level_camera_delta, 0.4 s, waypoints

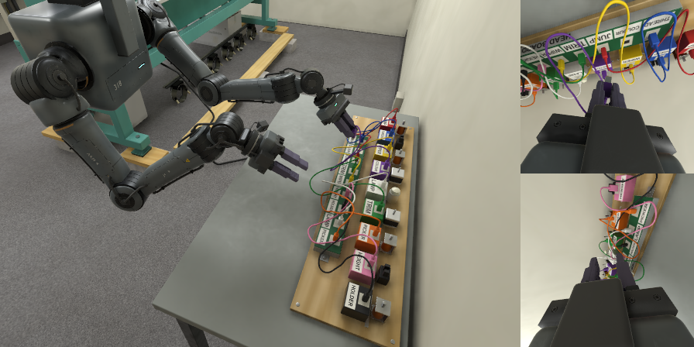R 98 535 565, 86 46 -22, -48 87 -8, 33. L 291 580 798, 66 70 -25, 61 -31 73, 15. Base. Camera 734, 0 69 72, 100 0 0

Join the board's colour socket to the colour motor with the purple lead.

R501499500444471514500 L545535540467467514485 B500500500
